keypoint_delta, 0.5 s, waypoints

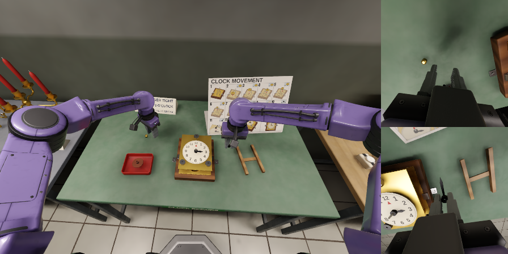R 171 576 382, 0 100 0, 100 0 -7, 15. L -191 625 485, 0 100 -1, 77 0 -64, 34. Base. Head 0 50. Camera 696, 0 77 64, 100 0 0

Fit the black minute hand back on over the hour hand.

R374479485513501499483501501 L450522527504500511492499493 B500500500
